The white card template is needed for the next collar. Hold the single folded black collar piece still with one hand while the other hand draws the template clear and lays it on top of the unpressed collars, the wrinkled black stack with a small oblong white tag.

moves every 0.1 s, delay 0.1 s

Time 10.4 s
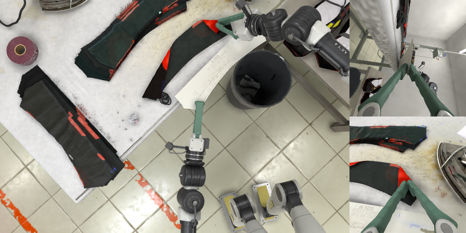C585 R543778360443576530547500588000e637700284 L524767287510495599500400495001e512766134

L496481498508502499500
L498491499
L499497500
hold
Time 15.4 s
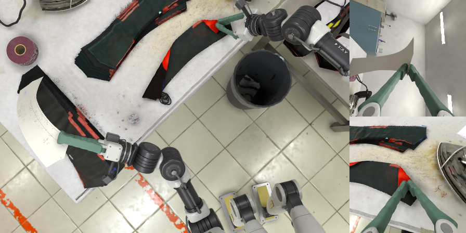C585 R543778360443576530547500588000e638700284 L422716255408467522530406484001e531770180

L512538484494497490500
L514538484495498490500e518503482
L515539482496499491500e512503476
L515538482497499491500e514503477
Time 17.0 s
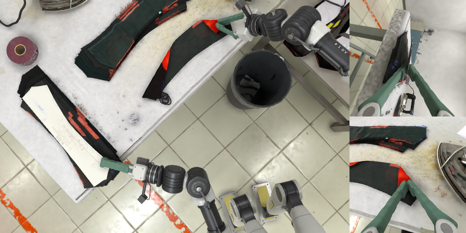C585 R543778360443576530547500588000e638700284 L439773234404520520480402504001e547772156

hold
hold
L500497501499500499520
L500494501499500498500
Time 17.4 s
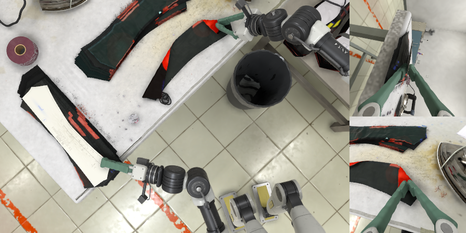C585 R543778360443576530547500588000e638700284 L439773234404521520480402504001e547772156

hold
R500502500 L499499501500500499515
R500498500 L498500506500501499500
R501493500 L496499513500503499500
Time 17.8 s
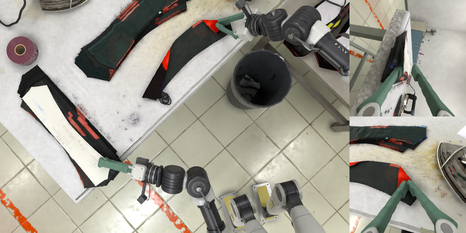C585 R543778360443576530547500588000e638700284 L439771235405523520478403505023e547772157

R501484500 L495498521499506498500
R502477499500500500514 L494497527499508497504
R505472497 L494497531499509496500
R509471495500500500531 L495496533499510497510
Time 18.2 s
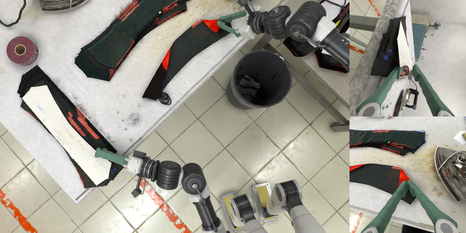C585 R544771360443577531547500588000e642697287 L437771245408526528475403508027e543773160

R514472494 L502491533500511501500
R517476491499500500536 L509484532503512505514
R520481489e532491509 L515475523505512509500
R522486488500499500520e535496507 L518468513507510512513
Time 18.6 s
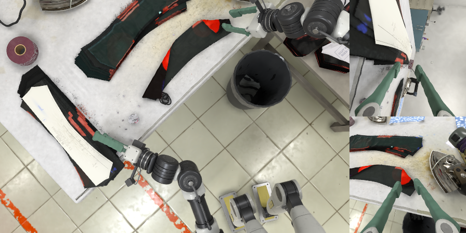C585 R550759356444577531548500588043e654694291 L438765258413523543480403510048e537773162

R522491488e532500505 L519465506508508513500
R520496489499500500507 L517468504507507512504
R515498492 L512477503505505509500
R510500495 L507486502504503506500
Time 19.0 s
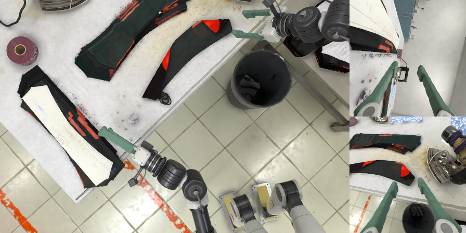C585 R559756352444577531548500588060e667693294 L446752261416503554498400502060e534773152

L503494501
hold
R499500499
R500500499 L500500500
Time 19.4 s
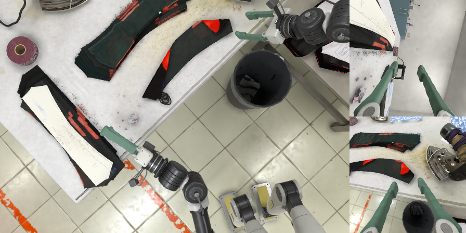C585 R561756351443577530548500588060e671694294 L447749261417499555501400499060e534772150

hold
hold
hold
hold
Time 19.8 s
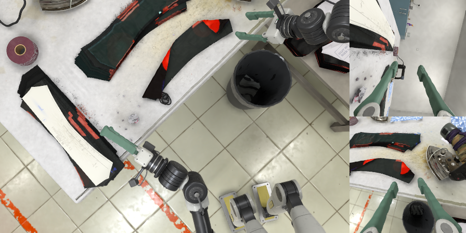C585 R561756351443577530547500588060e671694294 L447749261417499555501400499060e534772150

hold
hold
hold
hold
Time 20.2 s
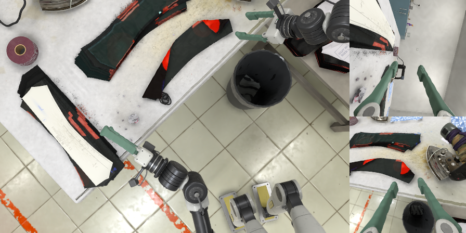C585 R561756351443577530547500588060e671694294 L447749261417499555501400499060e534772150

done
